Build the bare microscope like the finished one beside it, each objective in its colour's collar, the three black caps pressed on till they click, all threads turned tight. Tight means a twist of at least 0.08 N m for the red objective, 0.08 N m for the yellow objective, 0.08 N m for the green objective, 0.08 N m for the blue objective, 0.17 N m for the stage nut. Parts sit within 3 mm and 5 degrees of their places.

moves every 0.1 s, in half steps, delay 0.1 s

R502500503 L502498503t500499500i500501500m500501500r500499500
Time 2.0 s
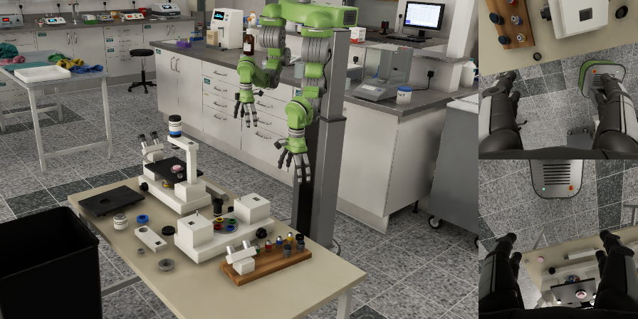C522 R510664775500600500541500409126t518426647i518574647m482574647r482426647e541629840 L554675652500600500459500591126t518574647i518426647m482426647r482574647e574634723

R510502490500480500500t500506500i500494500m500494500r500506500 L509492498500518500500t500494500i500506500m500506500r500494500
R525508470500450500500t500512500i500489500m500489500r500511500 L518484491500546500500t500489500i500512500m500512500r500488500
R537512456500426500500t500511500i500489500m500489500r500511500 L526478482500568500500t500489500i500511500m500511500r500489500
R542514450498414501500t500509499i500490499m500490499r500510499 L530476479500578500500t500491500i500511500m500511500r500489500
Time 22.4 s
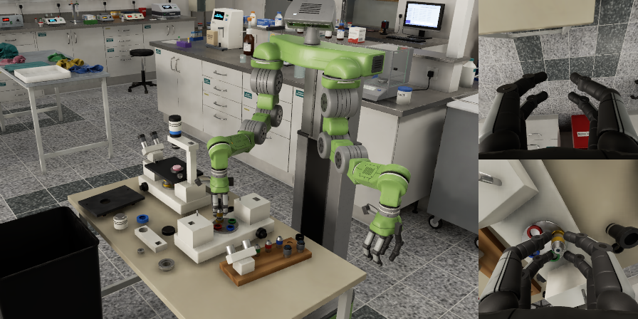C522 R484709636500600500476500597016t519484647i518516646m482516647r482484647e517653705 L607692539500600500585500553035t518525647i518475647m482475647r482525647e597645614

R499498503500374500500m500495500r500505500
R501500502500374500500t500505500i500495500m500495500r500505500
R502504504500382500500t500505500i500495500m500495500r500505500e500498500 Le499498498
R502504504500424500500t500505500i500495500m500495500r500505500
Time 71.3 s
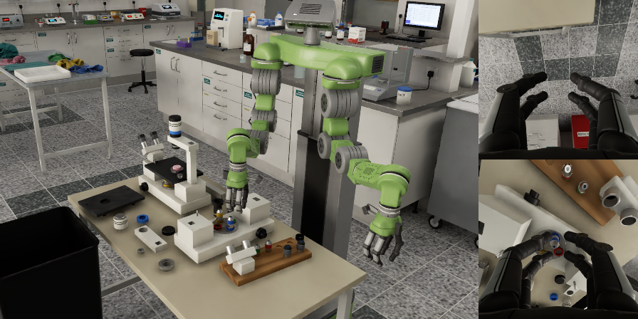C522 R501694617500600500475500403018t519483647i518517647m482517647r482483647e519658688 L608692539500600500585500553035t518525647i518475647m482475647r482525647e597645614

R527494488500408500500
R527498488500408500500
R527500488500410500500
R529502487500410500500
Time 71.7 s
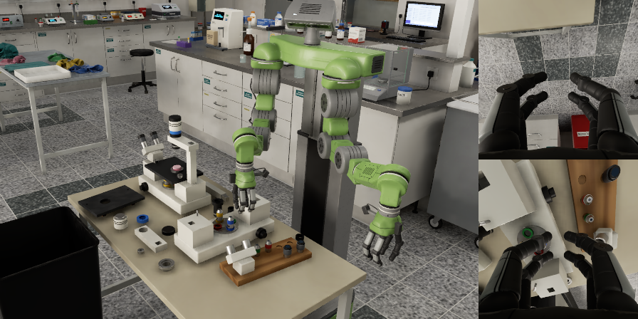C522 R506693614500600500540500408018t519483647i518517647m482517647r482483647e521654686 L607692539500600500585500553035t518525647i518475647m482475647r482525647e597645614

R527504488499408498500
R526508489499408498500
R526510489498410501500
R527510488498410501500
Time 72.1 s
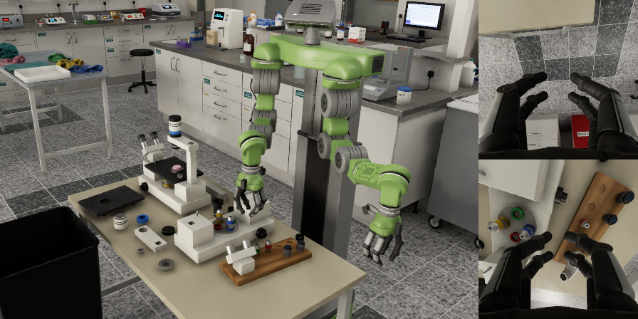C522 R512694611501600500587500452018t519483647i518517647m482517647r482483647e523651685 L607692539500600500585500553035t518525647i518475647m482475647r482525647e597645614

R526512489500408500500
R526512489500408500500
R524516489500408500500
R522516490498410501500
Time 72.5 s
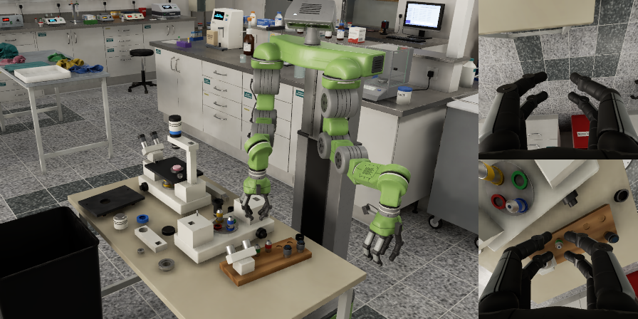C522 R517697608500600501599500515018t519483647i518517647m482517647r482483647e525649683 L607692539500600500585500553035t518525647i518475647m482475647r482525647e597645614

R523518492497408499500
R521518493499408498500
R520520491500408500500
R520522491498410501500
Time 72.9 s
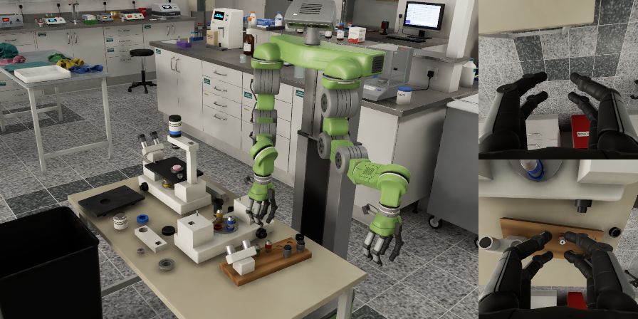C522 R521700606500600500575500566018t519483647i518517647m482517647r482483647e527648682 L607692539500600500585500553035t518525647i518475647m482475647r482525647e597645614

R520522491498410501500
R516524493500410500500
R516526493500410500500e507484490 Le501502497
R518530492497416499500
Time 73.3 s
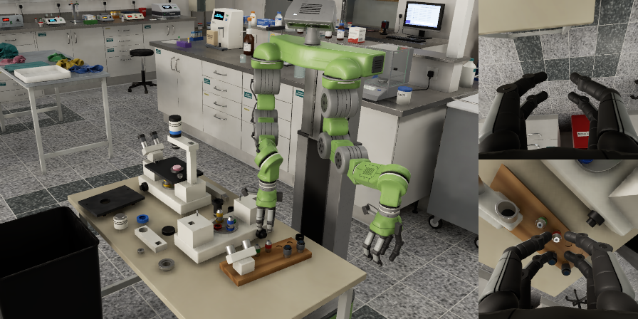C522 R526706603500600501512500599018t519483647i518517647m482517647r482483647e529647680 L607692539500600500585500553035t518525647i518475647m482475647r482525647e597645614

R515522495497442499500
R506510499498474501500
hold
hold
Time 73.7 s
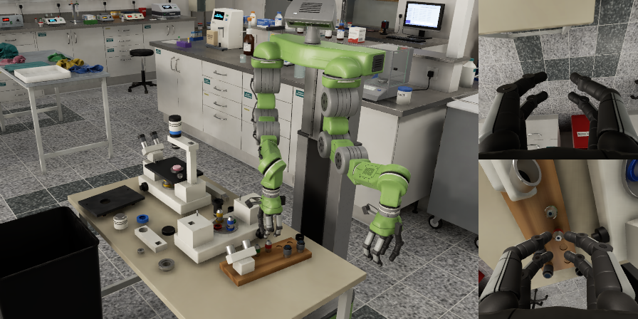C522 R529711602500600500470500596018t519483647i518517647m482517647r482483647e530646679 L607692539500600500585500553035t518525647i518475647m482475647r482525647e597646614

R500522504
R502544504
R502556504
R501548502
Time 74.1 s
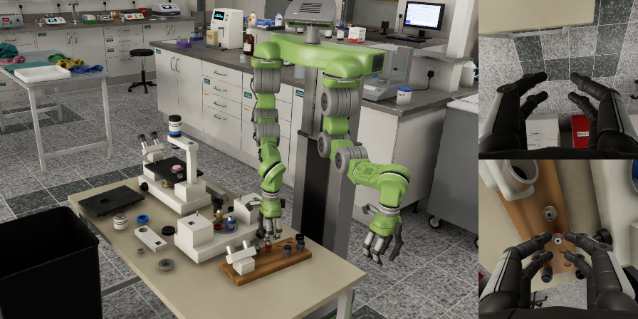C522 R529715602500600500471500596018t519483647i518517647m482517647r482483647e530648679 L607692539500600500585500553035t518525647i518475647m482475647r482525647e597646614

R499532503
hold
hold
Rt500503500i500497500m500496500r500503500
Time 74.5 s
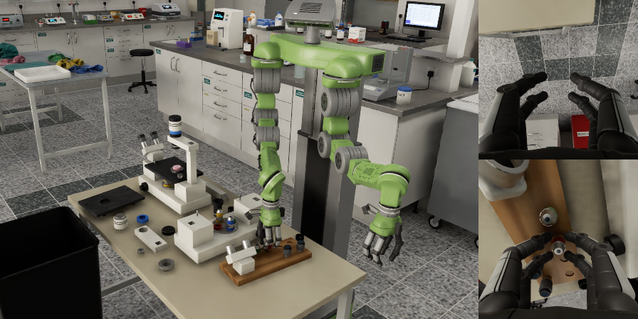C522 R529722602500600500471500596018t519483647i518517647m482517647r482483647e530651679 L607692539500600500585500553035t518525647i518475647m482475647r482525647e597646614

Rt500505500i500494500m500494500r500505500
Rt500505500m500494500r500505500
Rt500505500i500494500m500494500r500505500
Rt500505500i500494500m500494500r500505500
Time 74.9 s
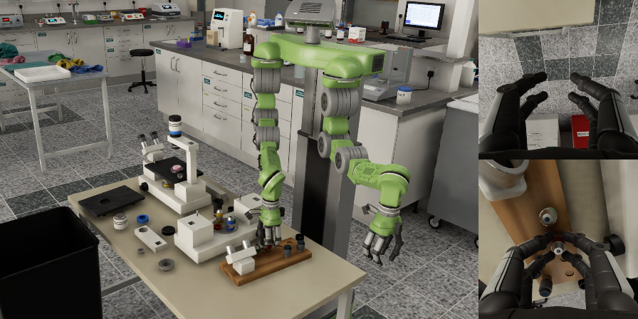C522 R529722602500600500471500596010t519487647i518513647m482513647r482486647e530651679 L607692539500600500585500553035t518525647i518475647m482475647r482525647e597646614

Rt500505500i500494500m500494500r500505500
Rt500505500i500495500m500495500r500505500
Rt500504498i500493497m500493497r500506497
Rt500515492i500477487m500477487r500522488
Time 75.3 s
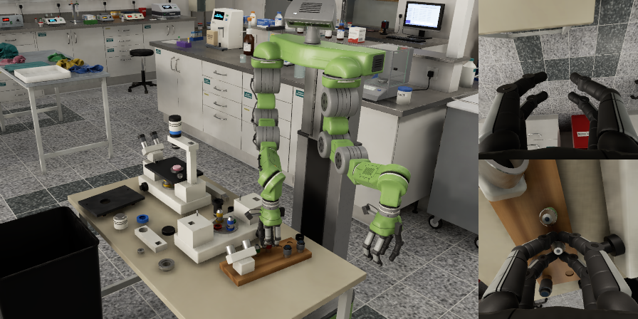C522 R529722602500600500471500596000t519493647i518507648m482506648r482492647e530651679 L607692539500600500585500553035t518525647i518475647m482475647r482525647e597646614

Rt500527483i500462473m500462473r500537474
Rt500533477i500455462m500455462r500544464
R502496504
R502484504
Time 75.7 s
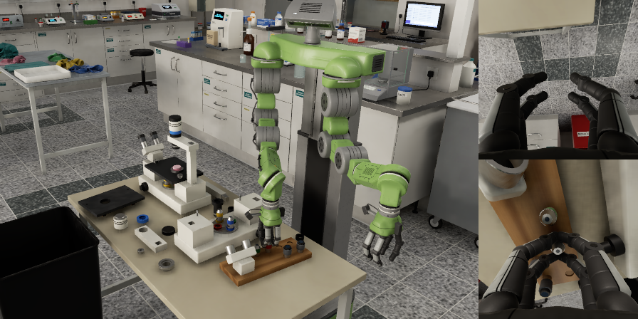C522 R528722602500600500471500596000t519496646i518505646m482504646r482495646e530651679 L607692539500600500585500553035t518525647i518475647m482475647r482525647e597646614

R499468503500498500500
R495444504500490500500
R486426508500476500500
R457412513500454500500
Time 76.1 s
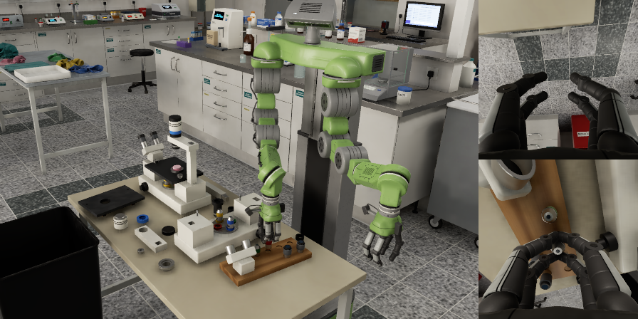C522 R528716602500600500468500595000t519496646i518505646m482504646r482495645e530649680 L607692539500600500585500553035t518525647i518475647m482475647r482525647e597646614

R427410518502432499500e469470505
R400422521502422499500e460474503 Le501504497
R385442523501418502500e455482503
R377462529501418502500e452482506 Le501502497
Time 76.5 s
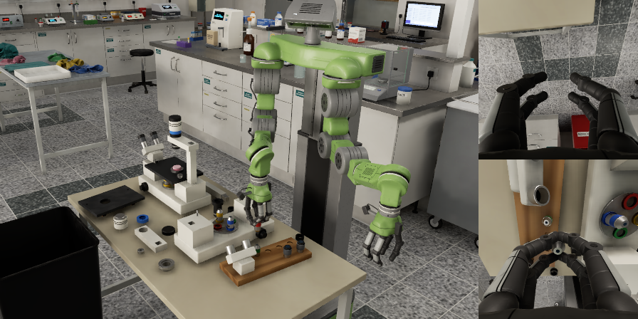C522 R515699605500600499432501574000t519496646i518505646m482504646r482495645e524643682 L607692539500600500585500553035t518525647i518475647m482475647r482525647e597646614

R379480537501420502500e452494511
R389500555501430502500
R406520569501442502500
R439538574501464502500
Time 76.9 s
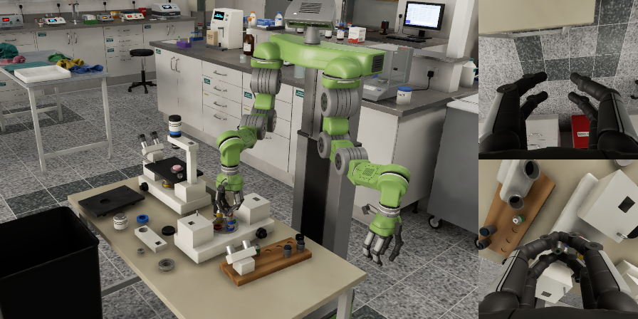C522 R491695612500600499404500528000t519496646i518505646m482504646r482495645e515641686 L607692539500600500585500553035t518525647i518475647m482475647r482525647e597646614

R471542563
R493530538
hold
R501500502
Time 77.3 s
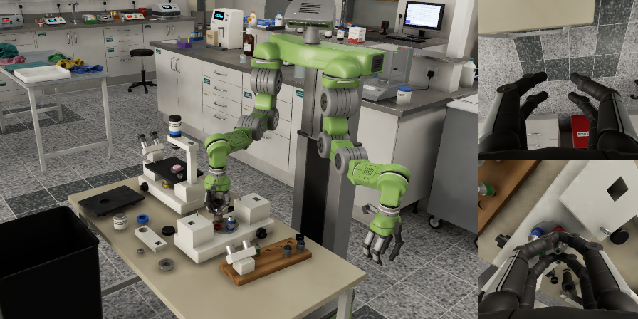C522 R482702624499600499401500512000t519496646i518505646m482504646r482495645e513646695 L607692539500600500585500553035t518525647i518475647m482475647r482525647e597646614

hold
R501498502500498500500
R501502502500484500500
R501506502500470500500
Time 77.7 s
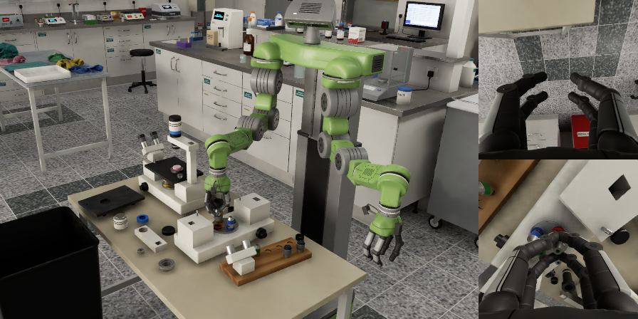C522 R482703624499600500401499512000t519496646i518505646m482504646r482495645e513646695 L607692539500600500585500553035t518525647i518475647m482475647r482525647e597646614

R501510502500462500500
R501510502500464500500
R501512502500478500500
R501514502
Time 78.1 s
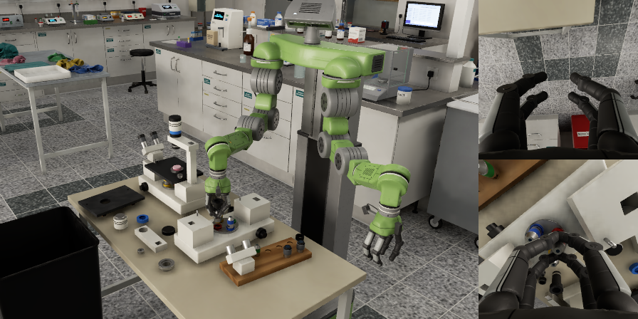C522 R482705624499600500401499488000t519496646i518505646m482504646r482495645e513646695 L607692539500600500585500553035t518525647i518475647m482475647r482525647e597646614

R499514503500498500500
R500512504
R500510504
R501510502
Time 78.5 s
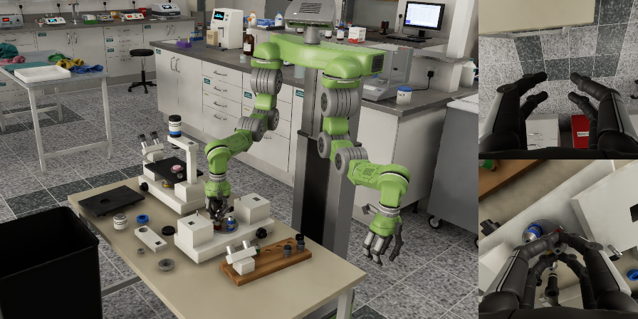C522 R482708624499600500401500484000t519496646i518505646m482504646r482495645e513647695 L607692539500600500585500553035t518525647i518475647m482475647r482525647e597646614

R501506502
R501504502
hold
hold
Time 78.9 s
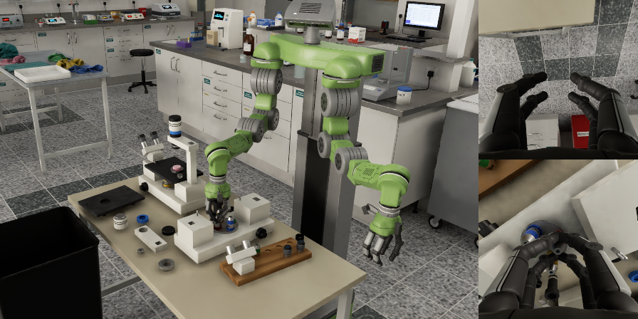C522 R482709624499600500401499484000t519496646i518505646m482504646r482495645e513648695 L607692539500600500585500553035t518525647i518475647m482475647r482525647e597646614

hold
R501498502499548498500 Le499494498
R502498504499594498500
R501498502500616500500
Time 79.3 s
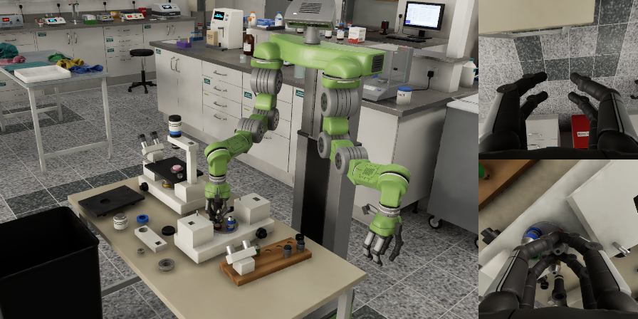C522 R482710624500600500400500506000t519496646i518505646m482504646r482495645e513648695 L608692539500600500585500553035t518525647i518475647m482475647r482525647e597646614

R501498502500620500500
R501498502500620500500
R499498503500620500500
R497498503500620500500
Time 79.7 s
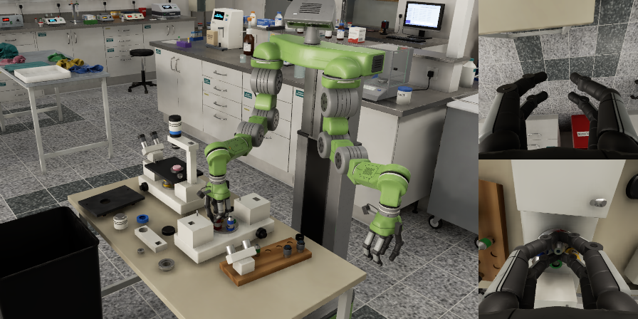C522 R482709624500600500438500578000t519496646i518505646m482504646r482495645e513652694 L607692539500600500585500553035t518525647i518475647m482475647r482525647e597646614

R497498503500620500500
R497498503501620502500
R497498503501620502500
R497498503500620500500
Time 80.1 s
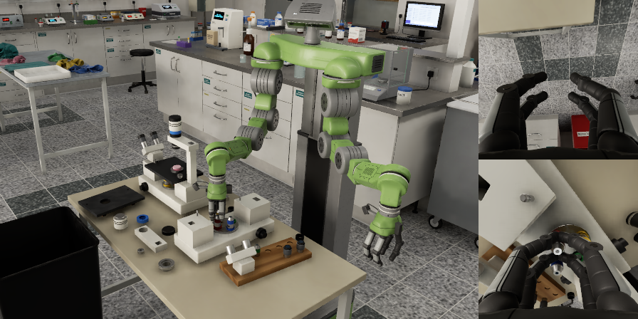C522 R482709624501600500507500600000t519496646i518505646m482504646r482495645e513656694 L608692539500600500585500553035t518525647i518475647m482475647r482525647e597646614

R497498503500618500500
R498498505500620500500e498512496
R498500505501620502500t499531477
R499500507501620502500
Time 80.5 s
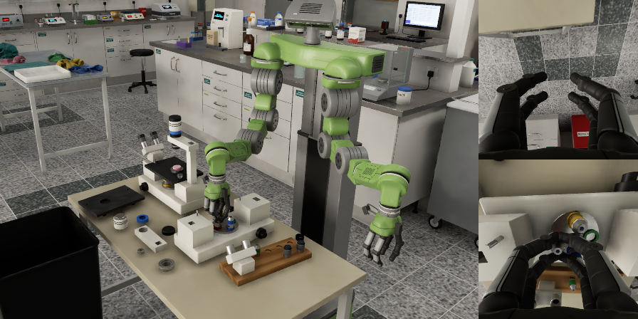C522 R482709624501600500586499552000t519496646i518505646m482504646r482495645e513660694 L608692539500600500585500553035t518525647i518475647m482475647r482525647e597646614

R500498504501620502500
R501498506500620500500
R502498505500620500500
R502500504500620500500
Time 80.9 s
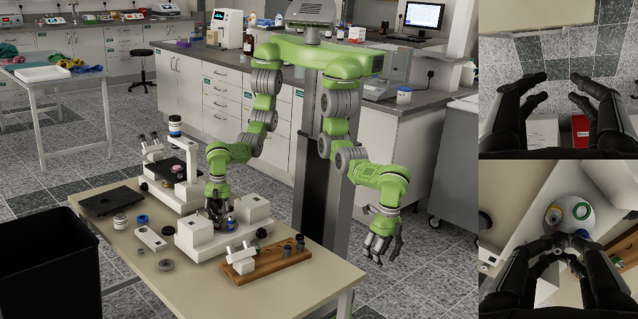C522 R482709624500600500596500471000t518496645i518505646m482504646r482495645e513664693 L607692539500600500585500553035t518525647i518475647m482475647r482525647e597646614

R503500503500620500500
R503498503500620500500
R503498503500620500500
R503500503500618500500
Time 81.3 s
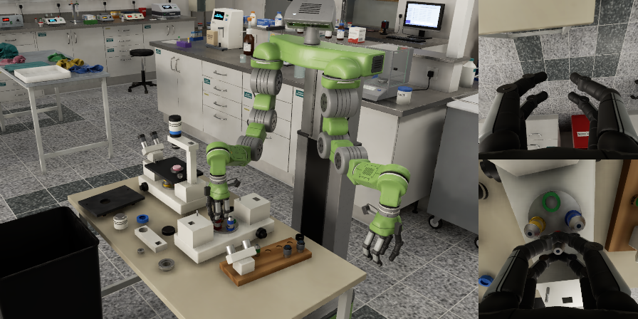C522 R482709624500600500541500409000t518496645i518505646m482504646r482495645e512667692 L607692539500600500585500553035t518525647i518475647m482475647r482525647e597646614

R503500501500618500500
R503498501499620498500
R503498501499620498500
R503498501500620500500
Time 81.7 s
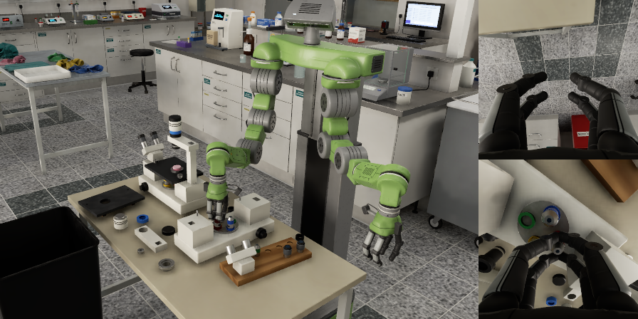C522 R482709624500600500459500409000t518496645i518505646m482504646r482495645e512670691 L607692539500600500585500553035t518525647i518475647m482475647r482525647e597646614

R502498499500612500500
R502498499500572500500
R503498501500530500500
hold
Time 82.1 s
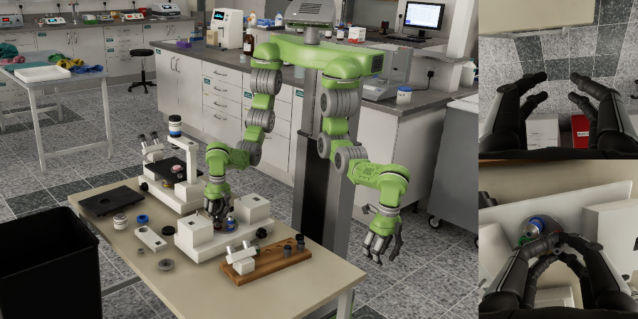C522 R482709623500600500412500452000t518496645i518505646m482504646r482495645e511672690 L607692539500600500585500553035t518525647i518475647m482475647r482525647e597646614

hold
R503496503499448498500t500530478i500456463m500457463r500542465
R502494505499400498500t500522486i500466476m500467476r500533477
R500492504500374500500t500503496i500490493m500491493r500510494
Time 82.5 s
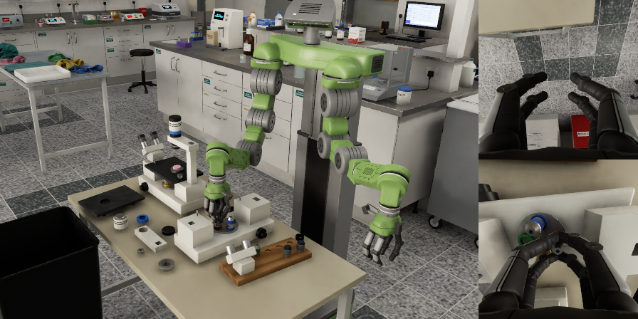C522 R482709624500600500424500435000t518496645i518505646m482504646r482495645e512672690 L607692539500600500585500553035t518525647i518475647m482475647r482525647e597646614

R499496503500372500500t500489501i500509500m500510500r500491501
R501498502500372500500t500489501i500511500m500512500r500489501
R500500504500374500500i500510502
R500498504500374500500
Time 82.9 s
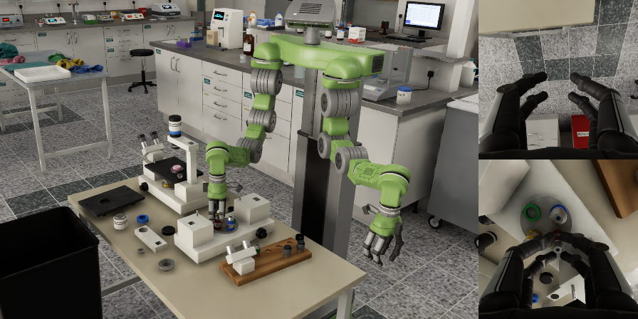C522 R482709624500600500492500400007t519488646i518511645m482511646r482489646e512669691 L608692539500600500585500553035t518525647i518475647m482475647r482525647e597646614

R501498502500374500500
R501498502500374500500i500501500
R501498502500374500500
R502500504500374500500
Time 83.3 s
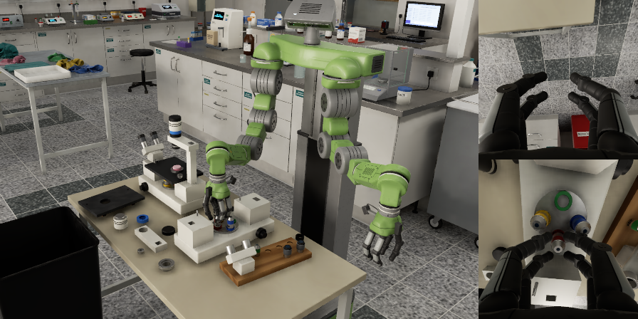C522 R482708624500600500580500440015t519484646i518516647m482516646r482484647e512666692 L607692539500600500585500553035t518525647i518475647m482475647r482525647e597646614

R499500503500374500500
R499500503500376500500
R499498503500376500500
R502498504500374500500
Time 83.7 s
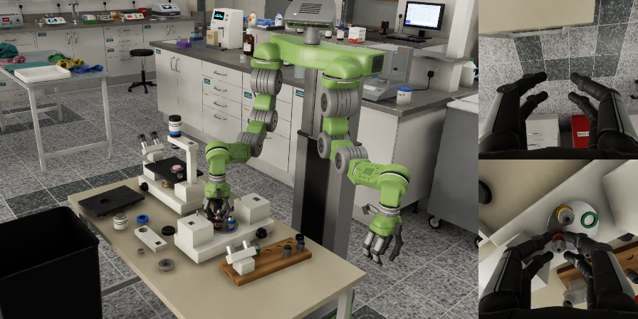C522 R482709624500600500597500524016t519484646i518516647m482517646r482484647e512663693 L607692539500600500585500553035t518525647i518475647m482475647r482525647e597646614

R502498504500374500500m500500501
R501498502499374498500
R501498502499374498500
R499500503498374501500
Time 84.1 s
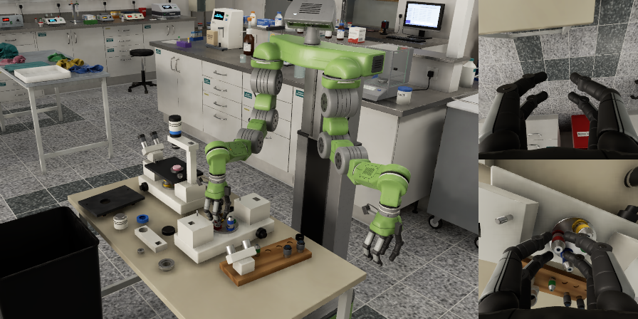C522 R482709624501600501542499591016t519484646i518516647m482516647r482484647e513659693 L607692539500600500585500553035t518525647i518475647m482475647r482525647e597646614

R499498503498374501500
R502498504500376500500
R502498504500376500500t500502500i500497500m500496500r500503500
R501500502500374500500t500504500i500495500m500494500r500505500
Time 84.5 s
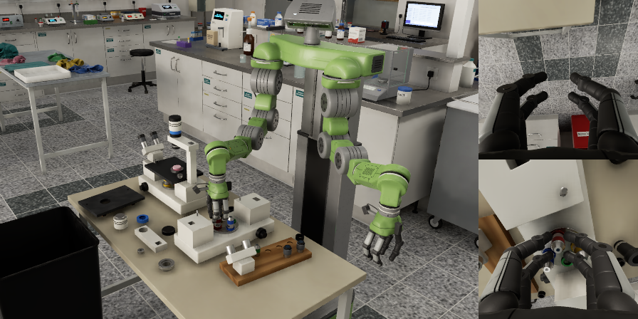C522 R482708624500600500456500590016t519484646i518516647m482515647r482484647e513656694 L607692539500600500585500553035t518525647i518475647m482475647r482525647e597646614

R499500503500374500500t500504500i500495500m500494500r500505500
R501500502499374498500t500504500i500495500m500494500r500505500
R501502502499382498500t500504500i500495500m500494500r500505500
R501502502498424501500t500504500i500495500m500494499r500505500
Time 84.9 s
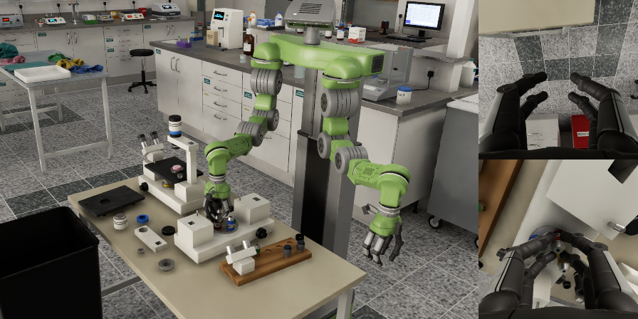C522 R482709624500600500402500522005t519489646i518510647m482509647r482489647e513652694 L607692539500600500585500553035t518525647i518475647m482475647r482525647e597646614

R499502503498478501500t500504500i500495500r500505500
R498500501500542500500t500504501i500496500r500504500
R497498499500592500500t500503498i500494497m500493497r500506497
R497498497500618500500t500511494i500483491m500483491r500518491
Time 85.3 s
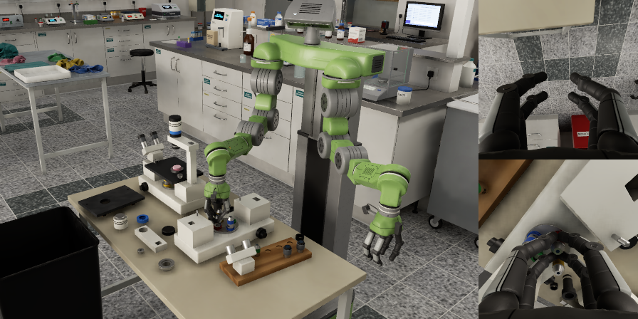C522 R482709624500600500402500520000t519493647i518507647m482506647r482493648e513651694 L607692539500600500585500553035t518525647i518475647m482475647r482525647e597646614

R495498498500622500500t500506497i500491496m500489496r500509496
R496496500498622501500t500504499i500494498m500493498r500507498
R495496502499622503500t500503499i500495498r500506498
R495498502501624502500m500493497
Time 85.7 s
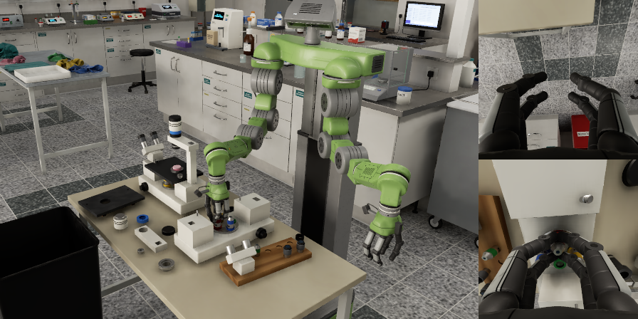C522 R482709624500600500451500587000t519493647i518506647m482506647r482494647e513655694 L608692539500600500585500553035t518525647i518475647m482475647r482525647e597646614

R494498505500624500500r500506497
R494498507498622501500m500493497
R494498507499622503500t500503498
R497498508501624502500
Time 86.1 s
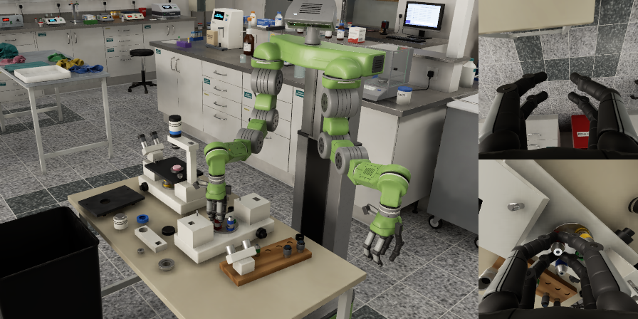C522 R482709624501600500534500594000t519493647i518506647m482506647r482494647e512659694 L608692539500600500585500553035t518525647i518475647m482475647r482525647e597646614

R499498507500624500500i500495498
R499498507500624500500m500494497r500506497
R499498507500622500500t500503499
R501498508501622502500
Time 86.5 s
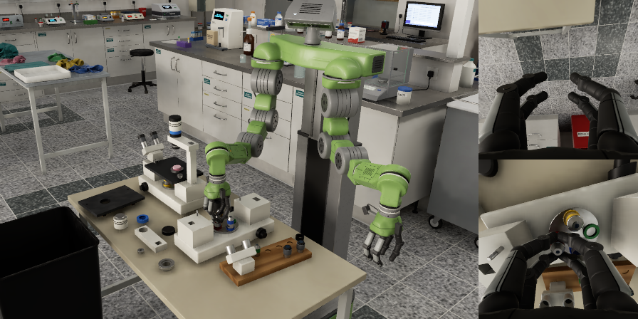C522 R482709624501600500594500535000t519493646i518505647m482506647r482494647e513664694 L607692539500600500585500553035t518525647i518475647m482475647r482525647e597646614

R503498507502624499500
R505498506502624499500i500496498
R504498505500624500500
R504498505500622500500
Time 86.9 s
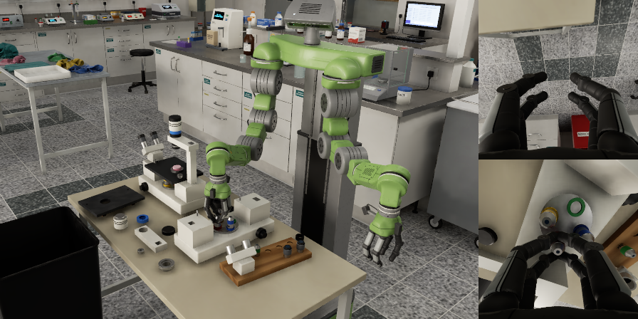C522 R483709624500600500587500452000t519493646i518505647m482507647r482494647e512667693 L607692539500600500585500553035t518525647i518475647m482475647r482525647e597646614

R506498504500622500500
R507498501500624500500t500502498
R506498499500624500500
R505498498499622498500t500502499
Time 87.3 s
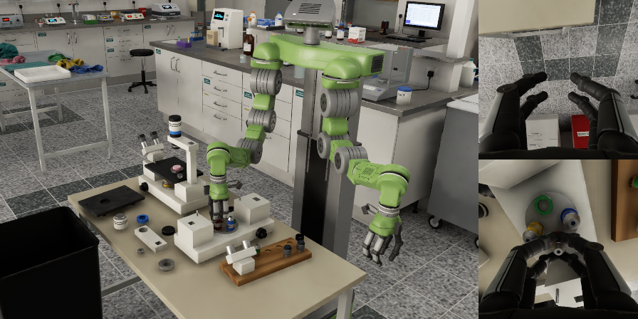C522 R483709624500600500520500402000t519492646i518505646m482507647r482494647e512670692 L607692539500600500585500553035t518525647i518475647m482475647r482525647e597646614

R504498498499622498500
R504498498500624500500m500492497
R504498498500622500500t500503499m500494497
R501496497500622500500
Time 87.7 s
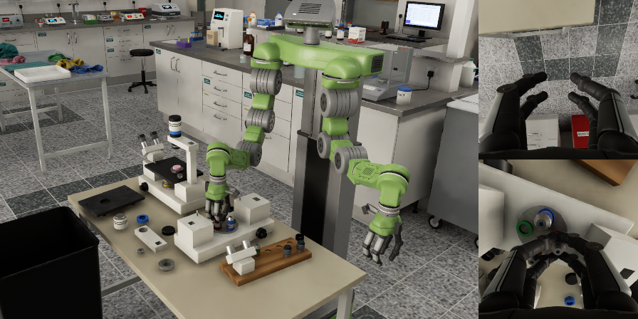C522 R483710623500600500447500415000t519492646i518505646m482507647r482494647e512672690 L607692539500600500585500553035t518525647i518475647m482475647r482525647e597646614

R501496497499616498500r500505497
R501496497499574498500
R503496497498530501500m500492498r500505498
R503496497498506501500
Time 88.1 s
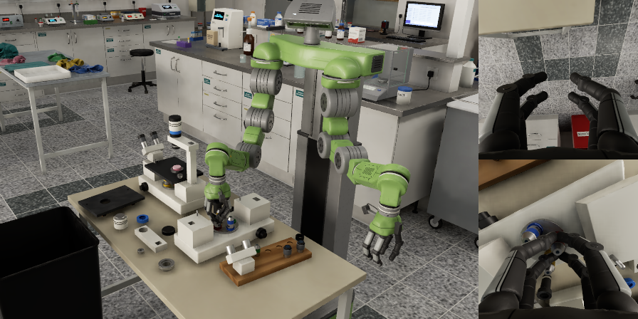C522 R482710623500600501403501474000t519492646i518505646m482506647r482493646e511674689 L607692539500600500585500553035t518525647i518475647m482475647r482525647e597646614

Rm500493497
Rm500495497
R503494501499474498500t500501499i500498499m500497497r500504498
R502490504499430498500t500496500i500504500m500503499r500498499
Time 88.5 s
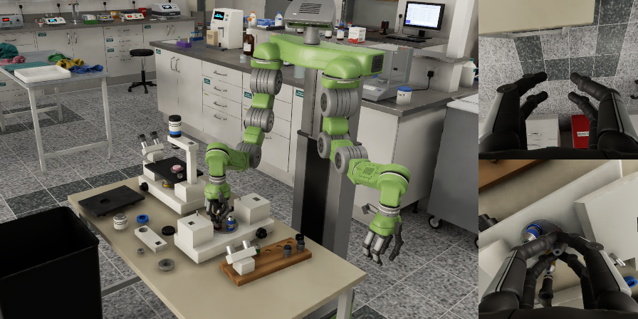C522 R482710623500600500403500474000t519492646i518505646m482506647r482493647e511674689 L607692539500600500585500553035t518525647i518475647m482475647r482525647e597646614

R501490506500394500500t500491501i500511501m500510500r500492500
R501494506498382501500t500490501i500513501m500511501r500490500
R500496504500380500500t500494500i500509500
R499498503500382500500i500504500m500504500r500496500
